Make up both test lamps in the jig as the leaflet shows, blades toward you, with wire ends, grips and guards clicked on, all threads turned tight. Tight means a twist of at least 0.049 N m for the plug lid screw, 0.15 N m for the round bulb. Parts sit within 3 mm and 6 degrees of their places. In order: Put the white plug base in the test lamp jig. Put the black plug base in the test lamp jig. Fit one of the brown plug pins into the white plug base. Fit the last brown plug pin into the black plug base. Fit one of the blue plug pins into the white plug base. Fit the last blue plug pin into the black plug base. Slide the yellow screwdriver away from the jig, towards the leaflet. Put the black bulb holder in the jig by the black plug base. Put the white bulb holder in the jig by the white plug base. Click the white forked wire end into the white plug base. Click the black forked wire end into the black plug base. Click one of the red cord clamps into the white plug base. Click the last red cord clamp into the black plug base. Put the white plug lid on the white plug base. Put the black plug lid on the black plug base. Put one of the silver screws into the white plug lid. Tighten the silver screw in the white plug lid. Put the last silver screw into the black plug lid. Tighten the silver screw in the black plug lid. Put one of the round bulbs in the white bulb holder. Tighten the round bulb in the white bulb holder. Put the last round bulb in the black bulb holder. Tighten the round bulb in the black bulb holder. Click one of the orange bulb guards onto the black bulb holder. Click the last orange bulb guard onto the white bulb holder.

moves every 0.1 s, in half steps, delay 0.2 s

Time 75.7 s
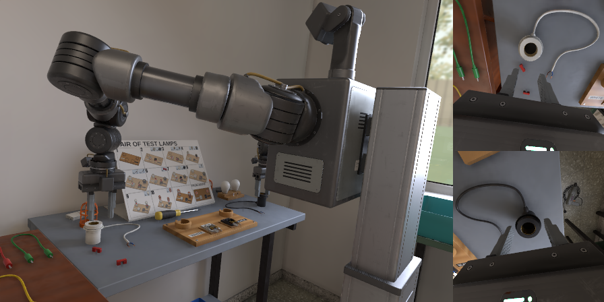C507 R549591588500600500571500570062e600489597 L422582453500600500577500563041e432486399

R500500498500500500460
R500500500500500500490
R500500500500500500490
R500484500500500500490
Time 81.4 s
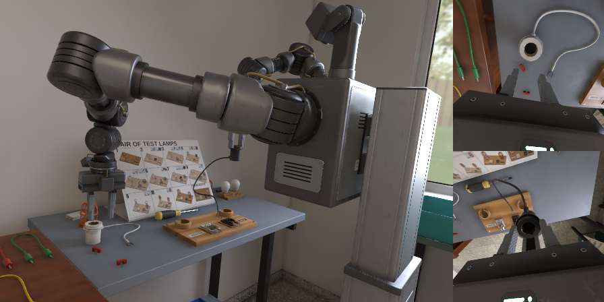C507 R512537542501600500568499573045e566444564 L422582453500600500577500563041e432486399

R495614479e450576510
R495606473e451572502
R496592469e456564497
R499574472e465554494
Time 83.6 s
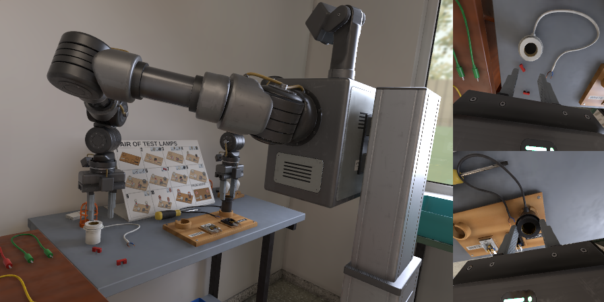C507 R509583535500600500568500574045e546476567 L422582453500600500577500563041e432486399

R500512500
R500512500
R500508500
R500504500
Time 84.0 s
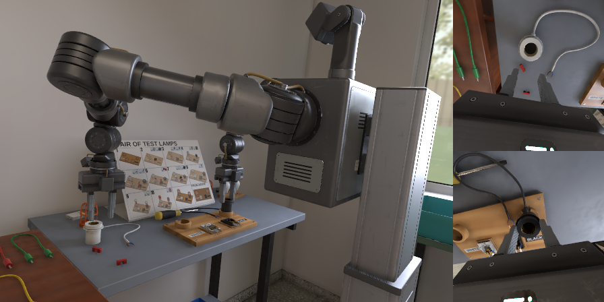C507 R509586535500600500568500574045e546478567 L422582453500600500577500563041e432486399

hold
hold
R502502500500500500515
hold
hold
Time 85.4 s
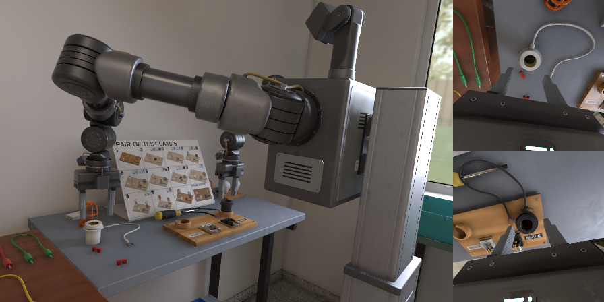C507 R509580538500600500568500574060e549474569 L416582458500600500577500563062e432487405

R554508581e571520561 L498512502
R564510568e575524560 L500508500
R564512550
R556512537e556516535
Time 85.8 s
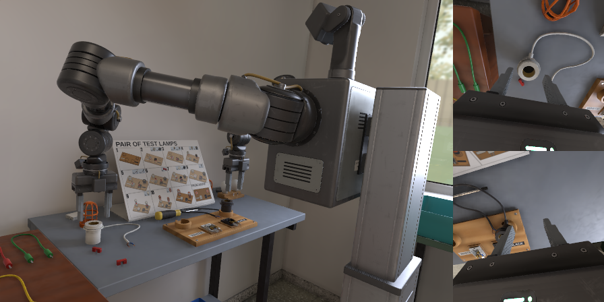C507 R517579556500600500568500574060e561473579 L414585460500600500577500563062e431489408

R539508523e543518528
R527504513500502500500e532516520
R513502506e515510510
hold
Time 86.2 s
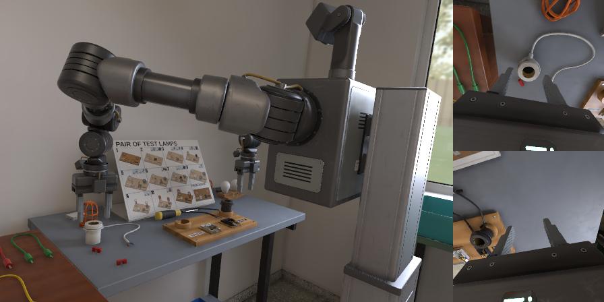C507 R528581564500600500568500574060e575478588 L414585460500600500577500563062e431489408

hold
hold
L500512500500502500500
L500522500
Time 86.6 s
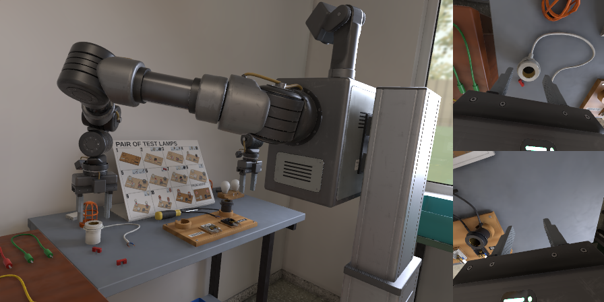C507 R530582565500600500568500573060e575478588 L414586460500600500577500563062e431489408

R500500502 L500524500500502500500
L500518500500502500500
L500512500
L502506500500502500500
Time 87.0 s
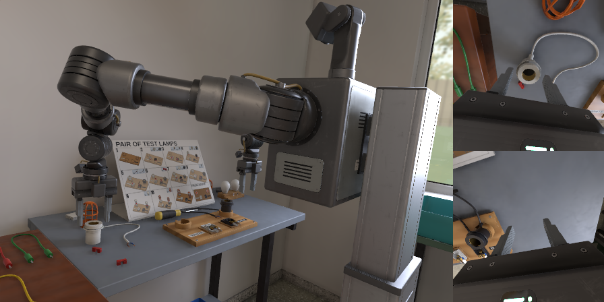C507 R529582565500600500568500573060e575478588 L414589460500600500578500562062e431492409

hold
hold
L500500500
hold
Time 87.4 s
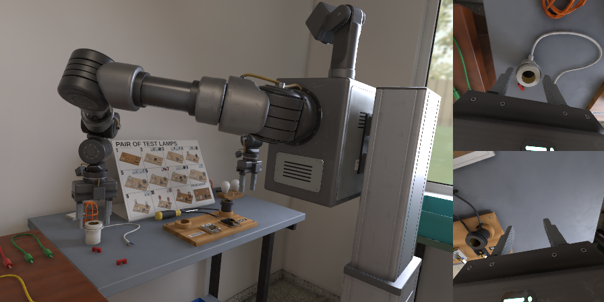C507 R530582565500600500568500573060e575478588 L414591460500600500579500561062e431492409

hold
L500500500500500500460
L500500500500500500460
L500500500500500500460
hold
L500500500500500500460
L500500500500500500490
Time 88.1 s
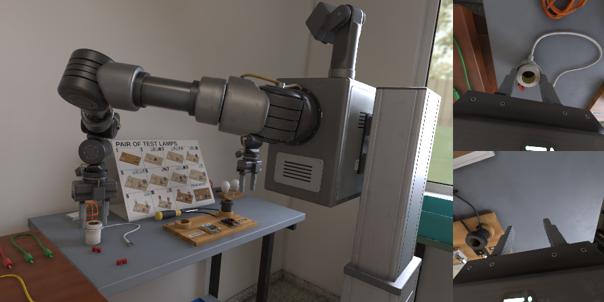C507 R530582565500600500568500573060e575478588 L414591460500600500579500561045e431492410

L500484500500500500490
L500460500500500500490
L500428500
L502404498
L502388500e512434487
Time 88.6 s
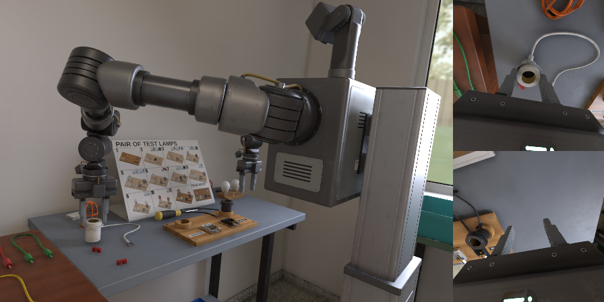C507 R529582565500600500568500573060e575478588 L414587461500600500579500561045e431490409

L500382500e515430490
L500384500e521422497
L500384500e524420499
L502384502e530414504
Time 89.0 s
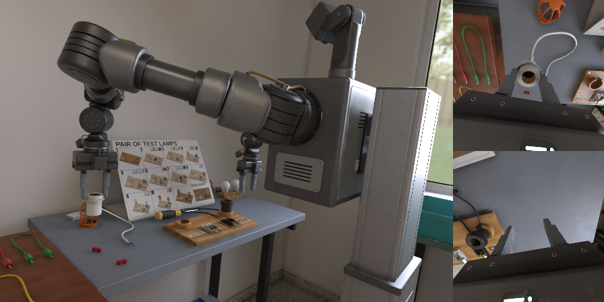C507 R530582565500600500568500573060e575478588 L414567460500600500579500562045e433478406

L500386500500498500500e533416506
L500384500e539414509
L500384500500496500500e543418511
L504386502498496500500e546422518
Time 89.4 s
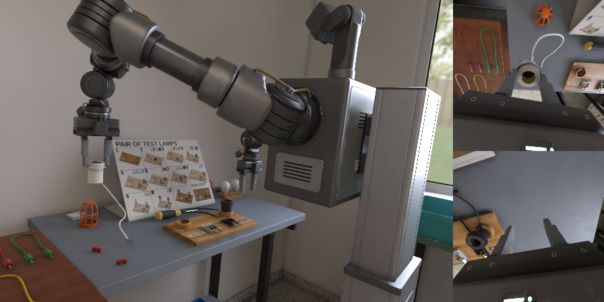C507 R529581565500600500568500573060e575478588 L414544461500600500579499562045e439462406

L509386505498494500500e552422523
L530402516e554428521
L561428530500496500500e549440514
L588460541500496500500e533460508
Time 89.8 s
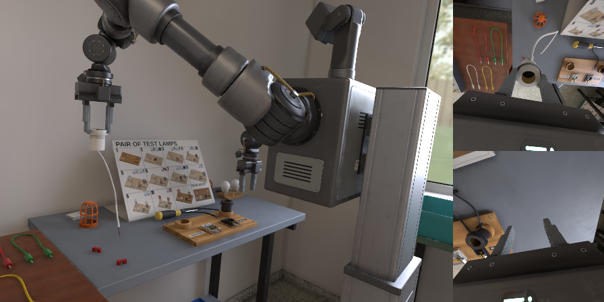C507 R529581565500600500568500573060e575478588 L414521461500600500577500564045e448446409

L599482549500496500500e519478506
L602496551500496500500e512488514
L602502551500496500500e512490520
L602500551500496498500
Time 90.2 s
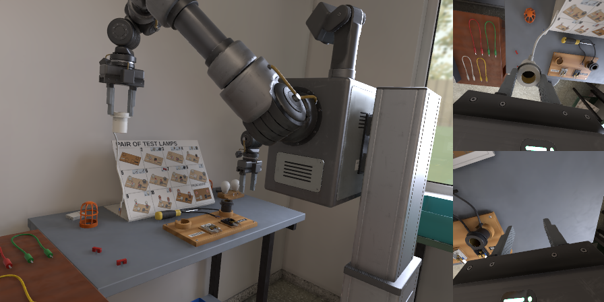C507 R530581565500600500568500573060e575478588 L430510468500600500575500566045e456436411

L604500551500496498500
L597500546500494498500
L584500541
L568500535502496498500
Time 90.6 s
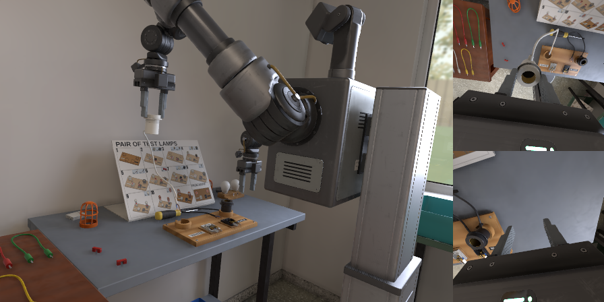C507 R529582565500600500568500573060e575478588 L450510478500600500573501568045e458434416

L553500529502496498500
L542500521500494500500
L532500516
L527500511500496500500e511494511
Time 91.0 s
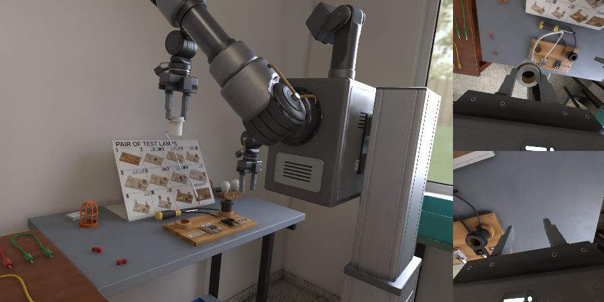C507 R530582565500600500568500573060e575478588 L465510486500600500571500571045e460433422

L521500511
L517500508
L513500506
L508500503
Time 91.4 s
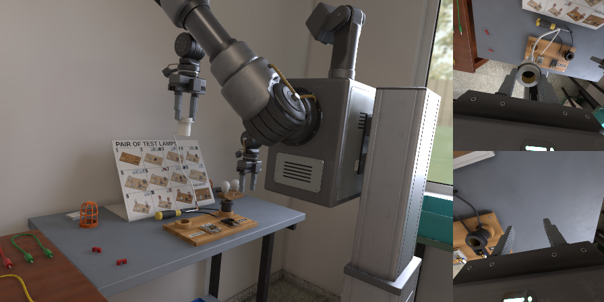C507 R530582565500600500568500573060e575479588 L470510488500600500568500573045e462432426

hold
hold
hold
hold
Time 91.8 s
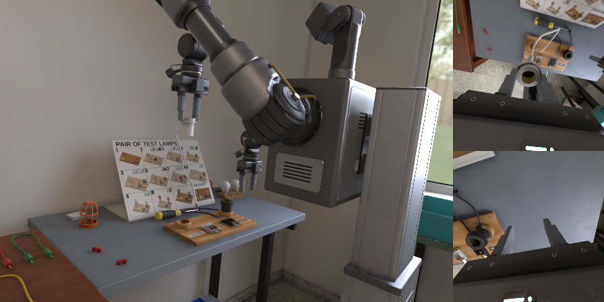C507 R530582565500600500568500573060e575478588 L472511489500600500568500573045e463432427

hold
hold
hold
hold
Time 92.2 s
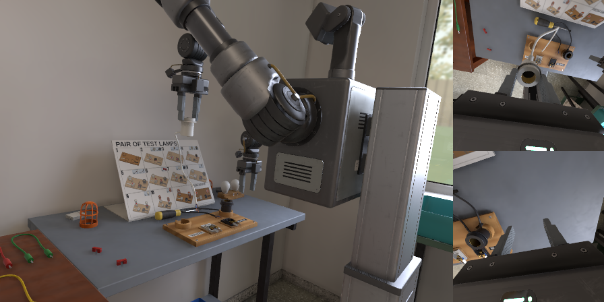C507 R530582565500600500568500573060e575478588 L472511489500600500568500573045e463432427

L502506500
L502514500
L500520500
L500520500
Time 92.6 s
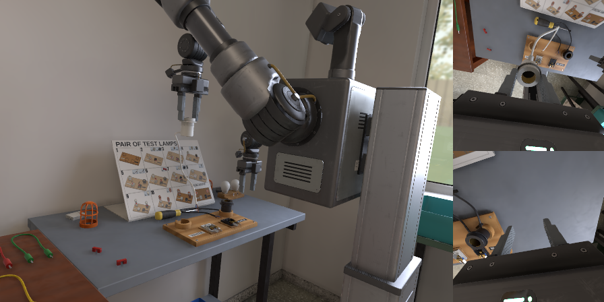C507 R530582565500600500568500573060e575478588 L472511489500600500568500573045e462433427

L500518500
L500518500
L500522500
L498530502
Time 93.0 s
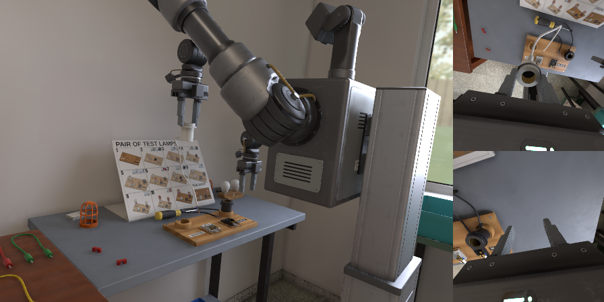C507 R529582565500600500568500573060e575478588 L472515489500600500568500573045e461435428

L489550509
L480576518
L472598527e469552540
L472610529e470560547
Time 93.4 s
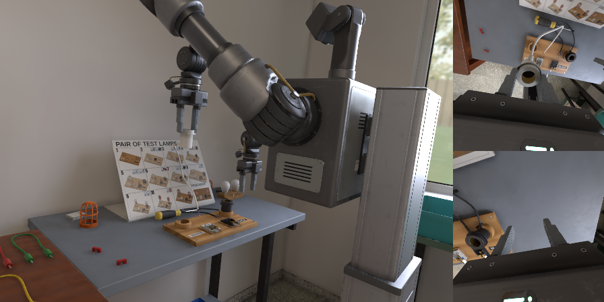C507 R530581565500600500568500573060e575478588 L471521490500600500568500573045e458438430

L483616522502498500500e470566545
L499616512
L512618503
L518616500
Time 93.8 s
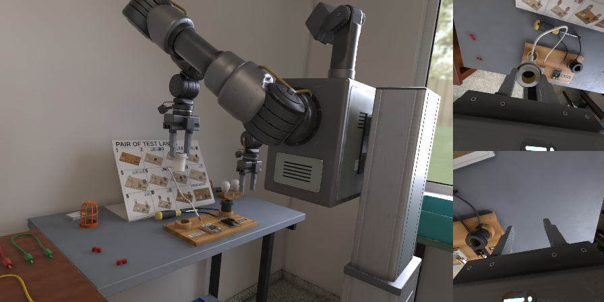C507 R529582565500600500568500573060e575478588 L466543495500600499568500573045e452450439

L524606501
L528592501
L526574499e500546534
L520558499e501536526
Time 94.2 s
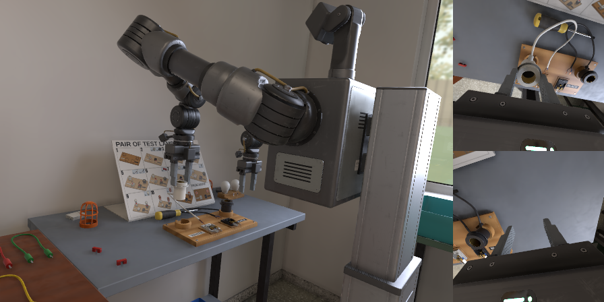C507 R529582565500600500568500573060e575478588 L469566496500600500568500574045e447465447

L510536499
L504524500
L500514500
L500508500
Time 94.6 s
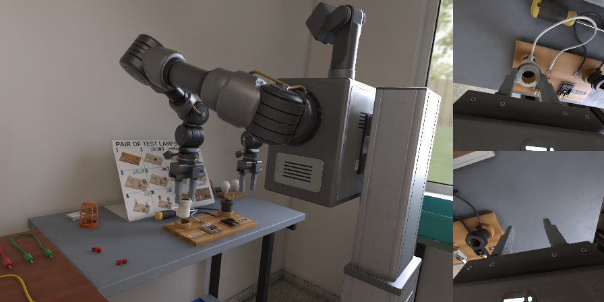C507 R530581565500600500568500573060e575478588 L474578496500600500568500573045e447474452

hold
hold
hold
hold
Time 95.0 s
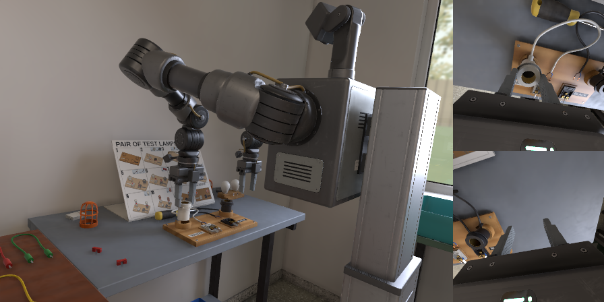C507 R529582565500600500568500573060e575478588 L473580496500600500568500573045e446476453

hold
L500502500
L500508498
L500512498
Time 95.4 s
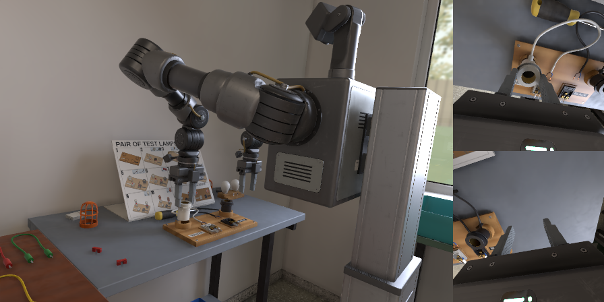C507 R529582565500600500568500573060e575478588 L473580496500600500568500573045e446476453

L500512500
L500510500
L500512500
L500512500
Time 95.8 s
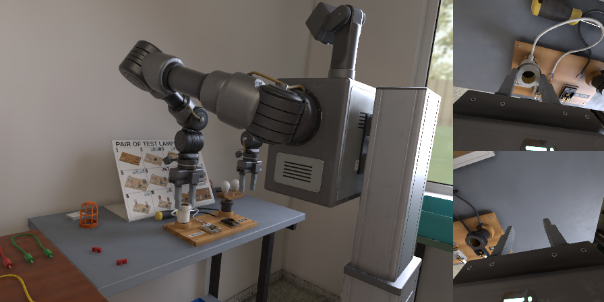C507 R530582565500600500568500573060e575478588 L473582496500600500568500573045e446477453

L500512500
L500512500
L500512498
L500510498
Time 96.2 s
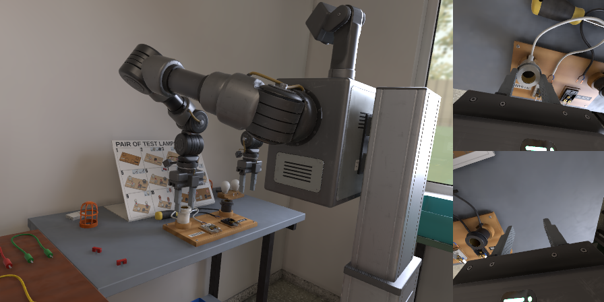C507 R530582565500600500568500573060e575478588 L473585496500600500568500573045e446479454

L500506500
hold
hold
L500502500500502500515
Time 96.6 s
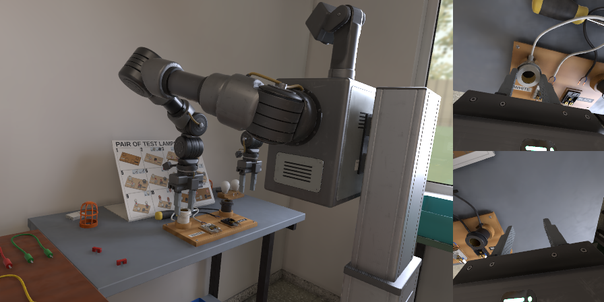C507 R530582565500600500568500573060e575478588 L473587496500600500568500573045e446481454

hold
hold
hold
hold
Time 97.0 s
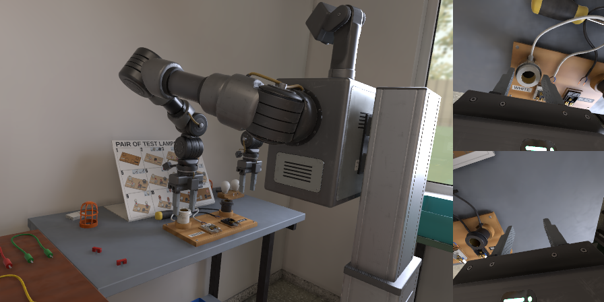C507 R530582565500600500568500573060e575478588 L473587496500600500568500573060e446481455

hold
L502472500
L504442502
L512418516500502500500
L528418532e532438516
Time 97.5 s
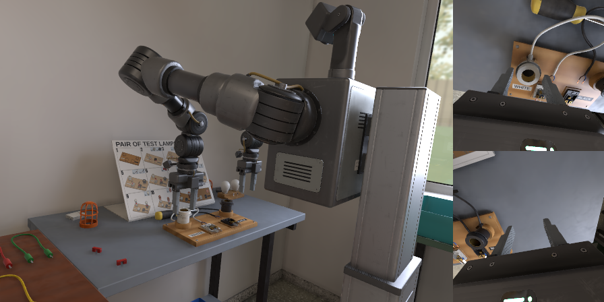C507 R529582565500600500568500573060e575478588 L473584496500600500569500573060e446480454

L546462554498504500500
L554516567498504500500
L545556558500504500500
L528564538500504500500
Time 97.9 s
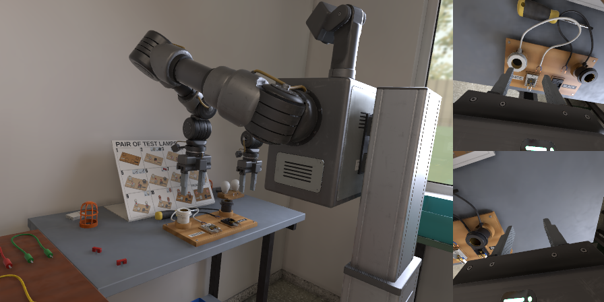C507 R530581565500600500568500573060e575478588 L480573503500600500570500571060e451470457

L510554513
L504536502
L500518500
hold
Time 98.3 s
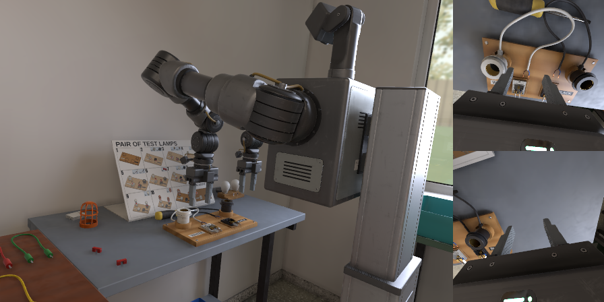C507 R529582565500600500568500573060e575478588 L485584510500600499571501570060e456479468

hold
hold
hold
L500500498500502500472
